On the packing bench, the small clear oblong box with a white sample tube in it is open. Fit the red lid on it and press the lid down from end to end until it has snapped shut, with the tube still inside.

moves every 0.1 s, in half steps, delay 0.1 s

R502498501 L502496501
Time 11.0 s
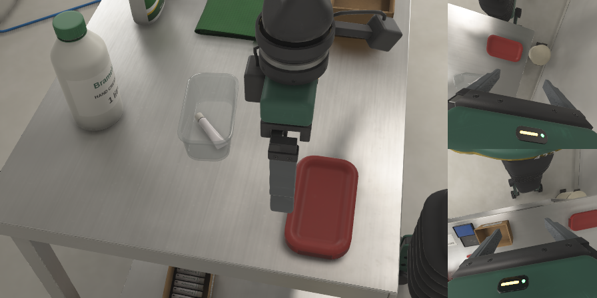C550 R574631448500600500482500402110e647536459 L513631352500600500482500402110e591551359

B505499500
B518496500
B531494500
B536493500
B531493500
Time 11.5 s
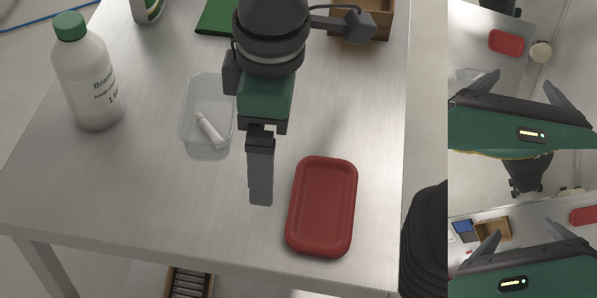C550 R563631452500600500482500402110e635536463 L502631356500600500482500402110e579551363

R502498504 L502498504 B518496500
hold
hold
hold
hold
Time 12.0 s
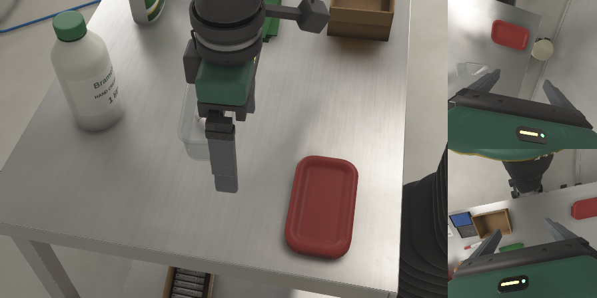C550 R560631454500600500482500402110e632536465 L500630358500600500482500402110e576550365

hold
hold
hold
hold
R507496500 L507494500
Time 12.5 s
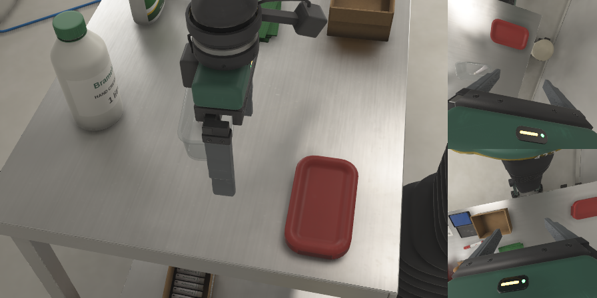C550 R558631455500600500482500402110e631536465 L498631358500600500482500402110e575551365

hold
L502502504500496500500
L514514509500482500500
L525524513500468500500
L531526515501462498500
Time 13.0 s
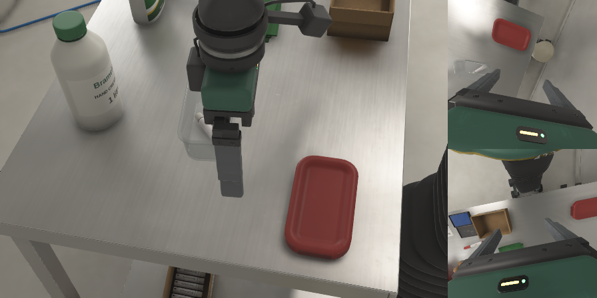C550 R558631454500600500482500402110e632536465 L500634360500600500495500400110e577550366

L531526515501462498500
L529528514501462498500
L529530514501462498500
L529530514501462498500
L531528515500464500500
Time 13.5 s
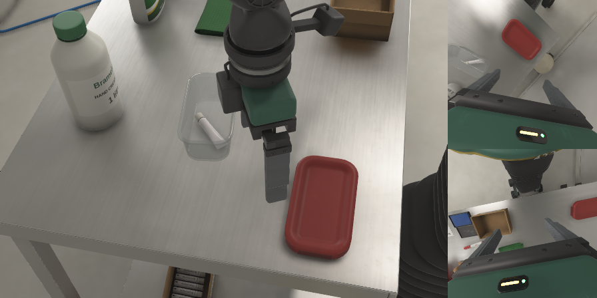C550 R558631454500600500482500402110e631536465 L508643363502600502530501404110e580547368

L530526516500464500500
L528528515501462498500
L528528515501462498500
L529528514501462498500
L529528514501462498500
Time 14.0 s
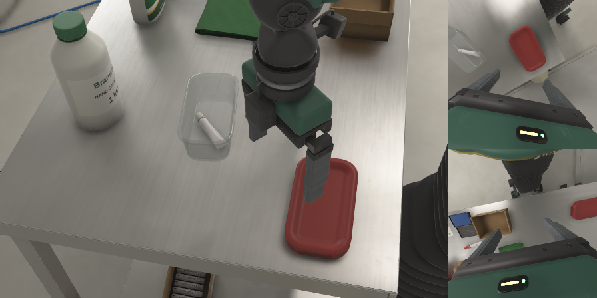C550 R558631454500600500482500402110e631536465 L515651367502600503560501420110e583546371

L528528515501464498500
L529528514500464500500
L529528514500462500500
L529528514501462498500
L529528514501464498500
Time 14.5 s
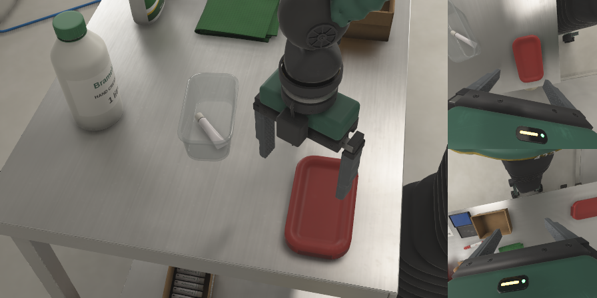C550 R559631454500600500482500402110e631536465 L522659371502600504584501446110e584545373

L528530513501464498500
L528528515503462499500
L528528515500462500500
L525524513500468500500
L515512507500482500500
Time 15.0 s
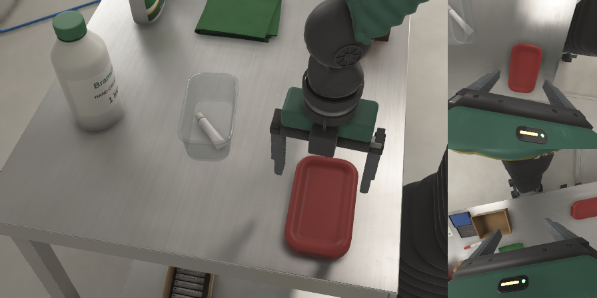C550 R559631454500600500482500402110e631536465 L528668374501600505597500476110e584545375

L506502502
hold
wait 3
L503496502
L503494502
hold
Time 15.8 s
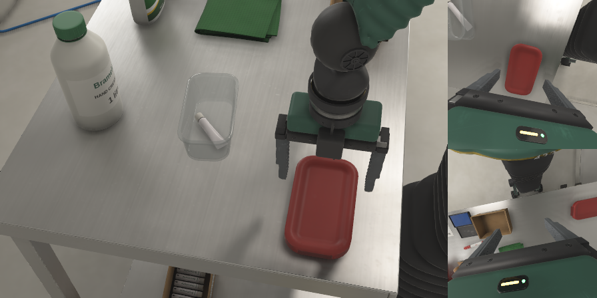C550 R558631455500600500482500402110e631536465 L529668374501600506598500479110e585545375

hold
L502520501
L502542501
L503552499
L502550501
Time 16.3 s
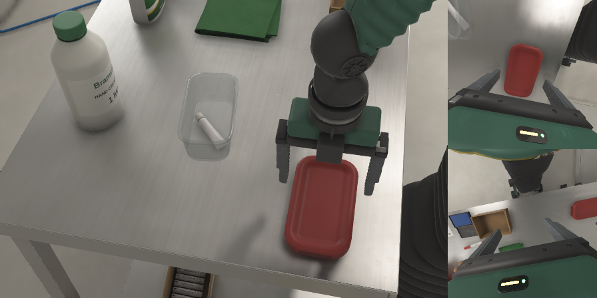C550 R559631455500600500482500402110e631536465 L529674375501600505598500479110e580548376

L503548499
L503542499
L502534501
L502524501
hold
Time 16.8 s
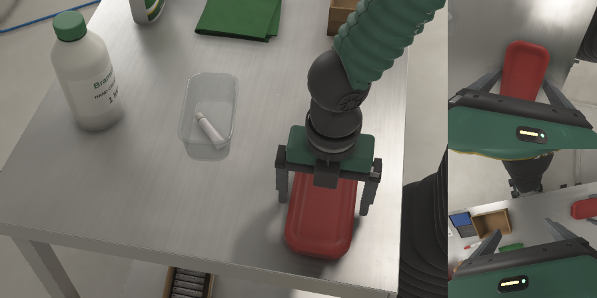C550 R558631454500600500482500402110e632536465 L529685374501600505598500479110e573553376

L502500501
hold
hold
L503496499501500498495
hold
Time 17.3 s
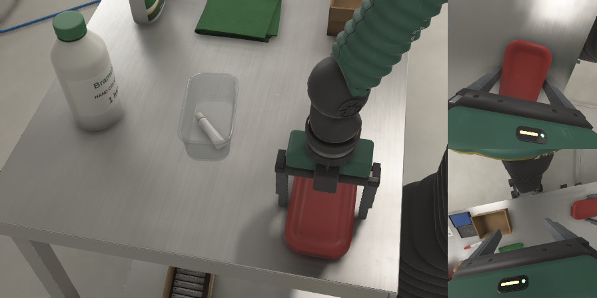C550 R559631455500600500482500402110e631536465 L529687375501600506598500479109e572554376

R502498501 L502498501500500500495
hold
L502498501500500500495
hold
L503496499500500500495
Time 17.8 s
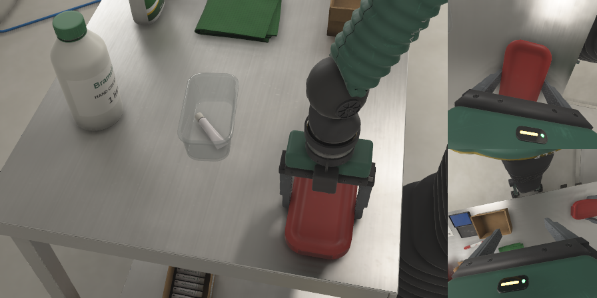C550 R558631455500600500482500402110e631536465 L529687375502600506598500479097e572554376

hold
hold
L502498501
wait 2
L502460501497500501500
L500424500494498501500
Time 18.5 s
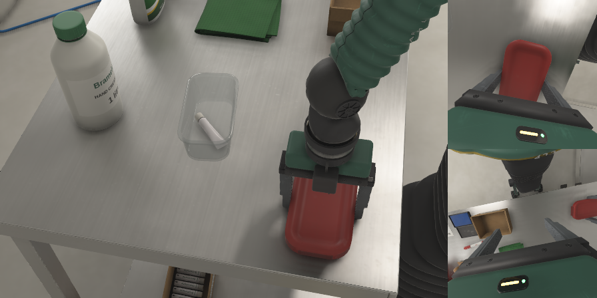C550 R558631455500600500482500402110e631536465 L529684375502600505598499479097e574552376

L500408500493498503500
L496412507493498503500
L474428526494496501500
L451450547496494500500
L435476563498492499500
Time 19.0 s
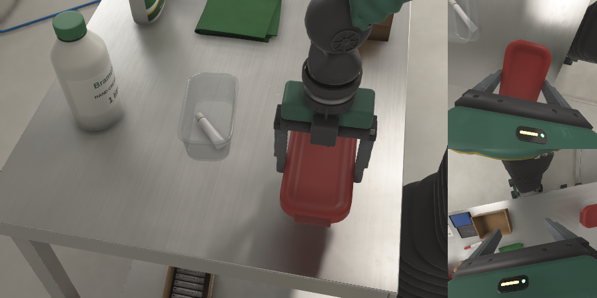C550 R559631454500600500482500402110e631536465 L524665379500600500598500482097e584546380

L429492571500492500500
L427498575500492500500
L430496574501492503500
L430496574501492503500
L434498567502494501500
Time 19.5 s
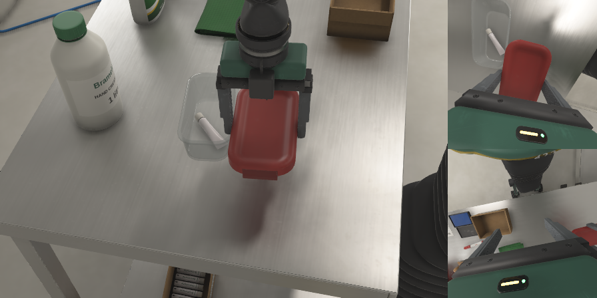C550 R558631455500600500482500402110e631536465 L504664398501600500599499490097e572557390

L459498543502496501500
L486498515
L500496500
hold
hold
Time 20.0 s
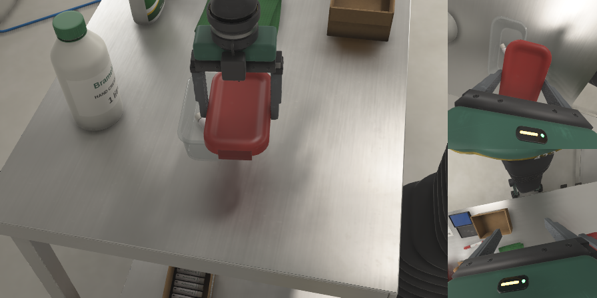C550 R559631455500600500482500402110e632536465 L498664404500600500600500492097e568562392

hold
hold
L501498498
hold
hold
hold
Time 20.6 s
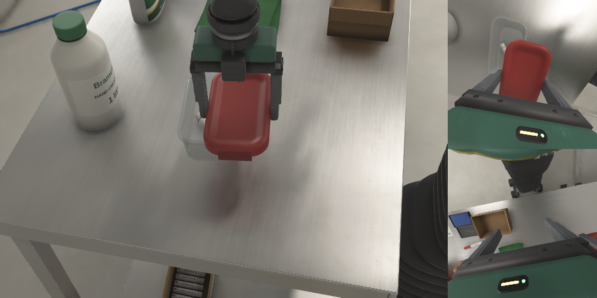C550 R558631455500600500482500402110e632536465 L498664404500600500600500492097e568562392

L479502527496500507500
L456508555493500512500
L445512569490500515500
L447512566492500516500
L468514544495500511500
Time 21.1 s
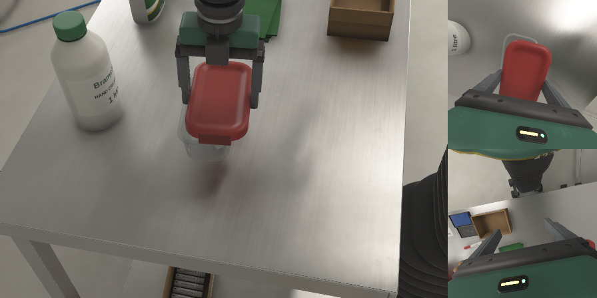C550 R558631455500600500482500402110e632536465 L488667416492599494599508491097e564571401

L490516515
L501518498501500503500
L502518497
L496512500
L487502501
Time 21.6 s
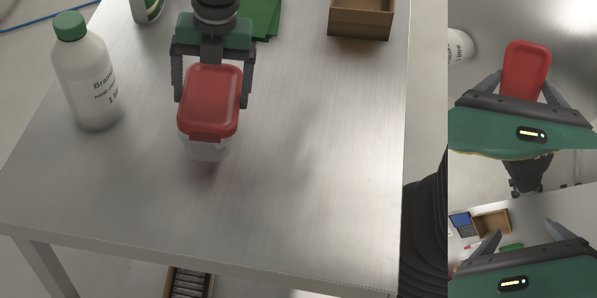C550 R559631455500600500482500402110e632536465 L486672418489599494599510491097e564574403

L490500501500500496500
L496500500499500490500
L501502498500500486500
L502500497500500486500
L502500489
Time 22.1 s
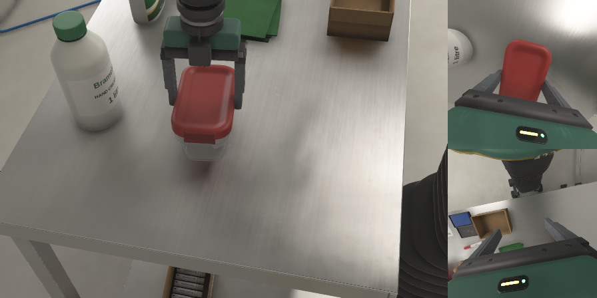C550 R558631455500600500482500402110e632536465 L484673418497600493600502491097e559581402

L501498484
L501500487503500499500
L503504492507498500500
L502508497507500500500
L501508498507500500500
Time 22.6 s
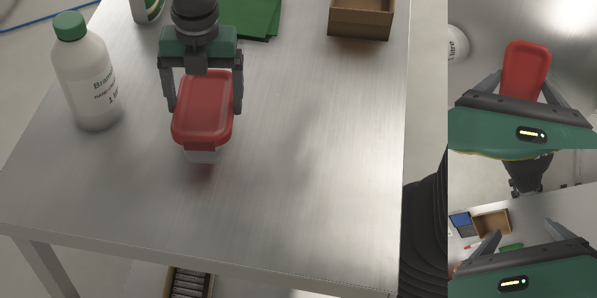C550 R559631455500600500482500402110e632536465 L484674416500600497600500492097e556583399

hold
hold
L503500499500500500500
hold
hold
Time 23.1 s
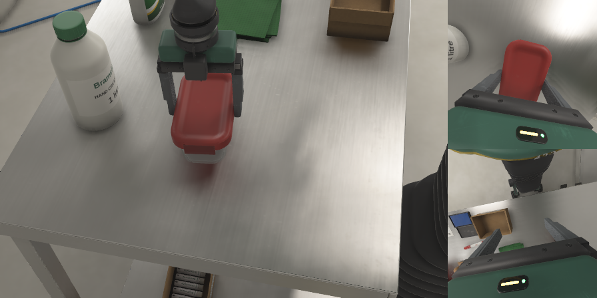C550 R558631455500600500482500402110e632536465 L484675416500600500600500492097e556582398

L503498499499500502510
hold
hold
hold
L501492498
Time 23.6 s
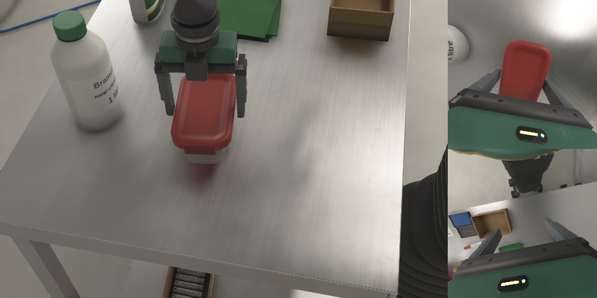C550 R558631455500600500482500402110e632536465 L484675416500600499600500492107e556582398

L501484498
L503470499
L503458499501500498500
L503460499
L503478499
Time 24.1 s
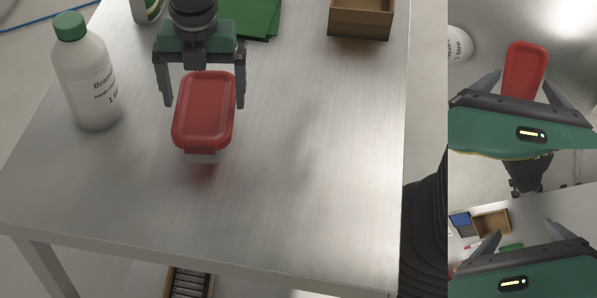C550 R559631455500600500482500402110e632536465 L484668416500600500600500492107e557580397

L503492499
hold
L503498499502500501500
L503498499
hold
hold
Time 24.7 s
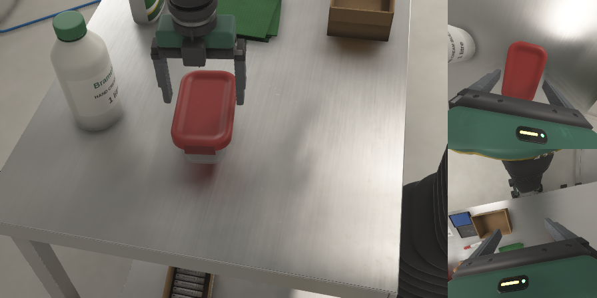C550 R558631455500600500482500402110e632536465 L484668416500600500600500492107e557579397

hold
L504496524500500500460
L507496549500500500460
L508500562499500502462
L509504557
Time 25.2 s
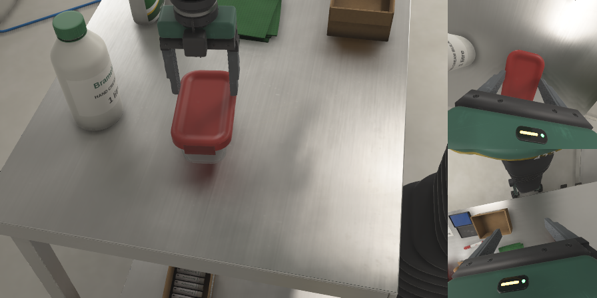C550 R558631455500600500482500402110e632536465 L484668422500600500600500492077e557581399

L505510536
L504516512
L503516499
L502516497
L502520497
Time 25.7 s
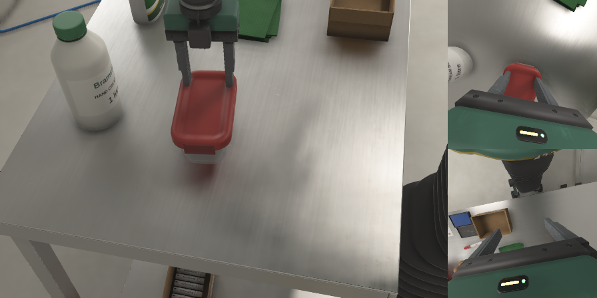C550 R559631455500600500482500402110e632536465 L485671429499600500600501492061e557585403

L502528497
hold
hold
hold
L499506497
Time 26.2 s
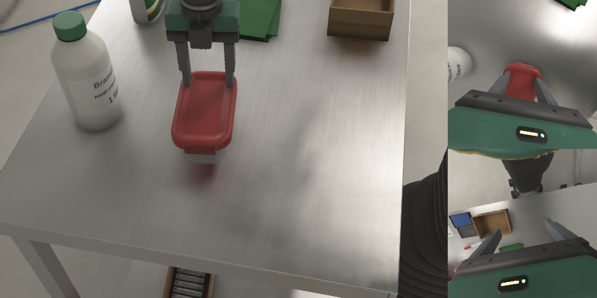C550 R559631455500600500482500402110e631536465 L485671429499600500600501492061e557586403

L500488493
L499478476
L498474451
L499480423
L496490405500500500500
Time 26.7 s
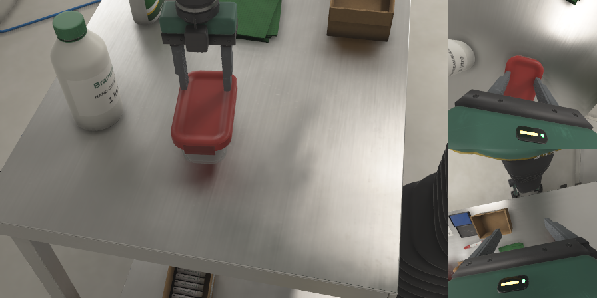C550 R558631455500600500482500402110e632536465 L484668420499600500600500492061e558580399

L492500403
L493506413
L497514448
L502522482
L503526499
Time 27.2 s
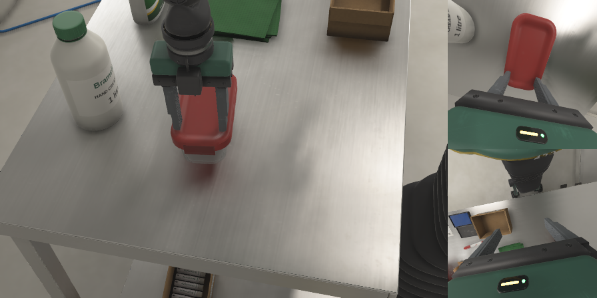C550 R558631454500600500482500402110e632536465 L483671403500600500600500492061e556577392

L502526501
L502526501
hold
L503526499
L503526499
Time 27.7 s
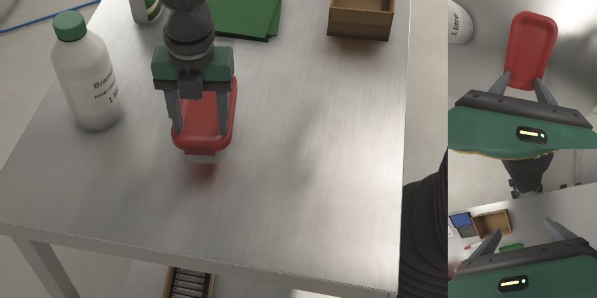C550 R559631455500600500482500402110e631536465 L483671403500600500600500492061e556578391

hold
L503516499
L503496499
L503466499
L503430499
L503424499
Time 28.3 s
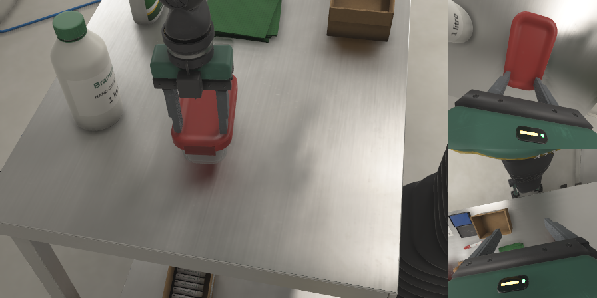C550 R558631455500600500482500402110e631536465 L482667403500600500600500492061e558575391

L506456499
hold
hold
hold
L524456496500500500540
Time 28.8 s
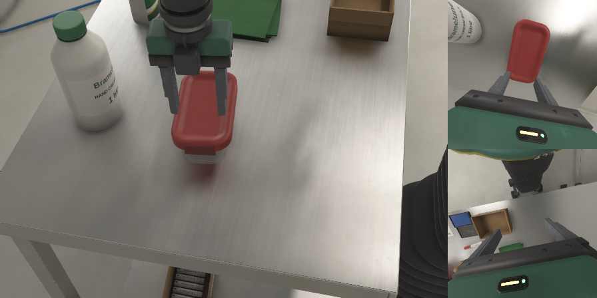C550 R558631455500600500482500402110e632536465 L483660402500600500600500492061e558573391

L547414489500500500540
L558394487500500500540
L555402487500500500534
L534438491
L512476496
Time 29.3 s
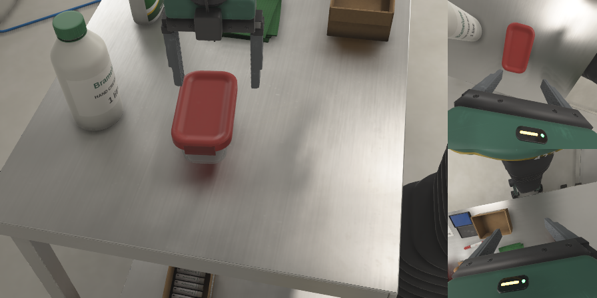C550 R559631455500600500482500402110e632536465 L493640400499600500600501492110e571558388

hold
hold
hold
hold
hold
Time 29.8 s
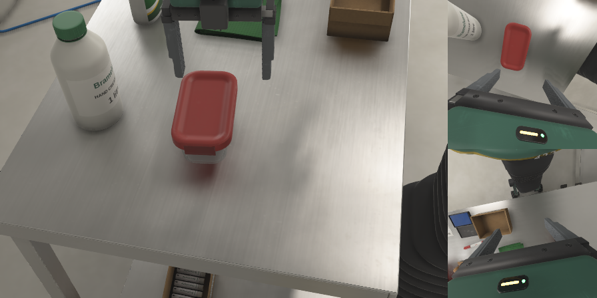C550 R558631455500600500482500402110e631536465 L493639400500600500600500492110e571558388

hold
hold
hold
hold
hold
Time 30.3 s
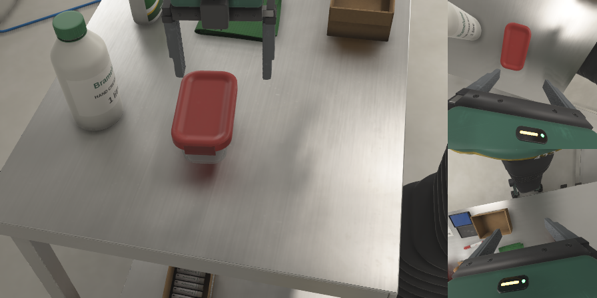C550 R558631455500600500482500402110e632536465 L494639400500600500600500492110e571558388

hold
hold
hold
hold
hold
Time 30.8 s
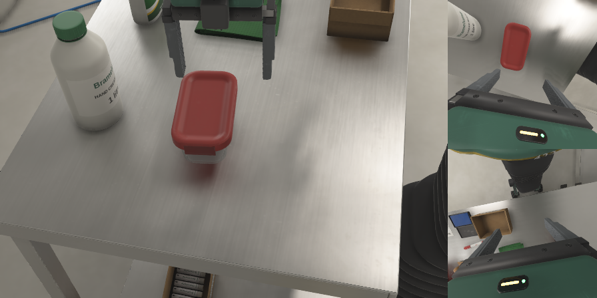C550 R558631455500600500482500402110e632536465 L494639400500600500600500492110e571558388

hold
hold
hold
hold
hold
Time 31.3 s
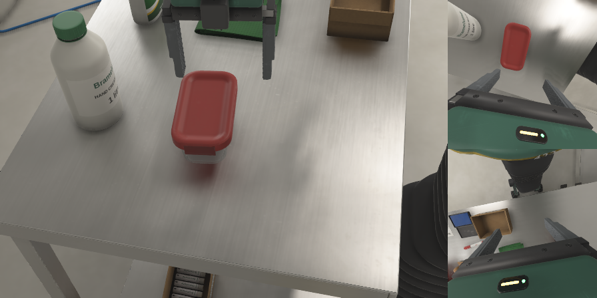C550 R558631455500600500482500402110e632536465 L494639400500600500600500492110e571558388

done
